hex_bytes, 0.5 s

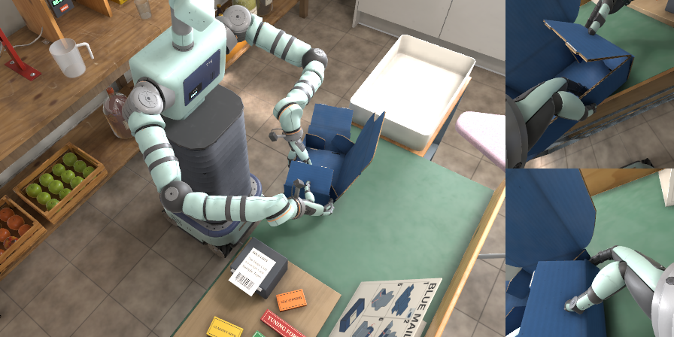R 137 1100 671, 29 39 87, 75 47 -46, 81, tips 16 -8 103, 18 80 106, 5 91 105. L 58 1145 798, -39 91 -17, -84 -28 46, 30, tips 15 -45 99, 18 -89 104, 1 -86 102. Base. Camera 1175, -5 82 57, 100 6 0

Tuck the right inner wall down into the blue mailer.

79D8098855597F95ED37D8008008008008008007E680D7FF7F87FC7FD800800800D08800800800800800800800800800800800800
